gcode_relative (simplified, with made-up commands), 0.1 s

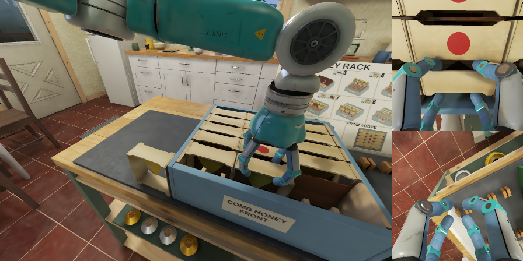R 316 -424 213, 2 -2 -100, 92 38 1, 22, tips 0 -18 123, 18 0 123, 0 18 123, -18 0 123. L 399 22 132, -1 0 -100, 79 -62 0, 61, tips 0 37 123, 37 0 123, 0 -37 123, -38 0 123. Base. Head 28 34. Camera 154 42 357, 73 39 -56, 48 -88 0

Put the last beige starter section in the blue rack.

T1 G91 G1 X0.0 Y0.0 Z0.0 A0.0 B0.0 C0.0 S22.1
T2 G91 G1 X-0.1 Y0.8 Z8.8 A0.0 B0.0 C0.0 S67.8
T2 M100 (thumb) 0.0 1.9 0.0
T2 M100 (index) 2.0 0.0 0.0
T2 M100 (middle) 0.0 -1.9 0.0
T2 M100 (ring) -1.8 0.0 0.0
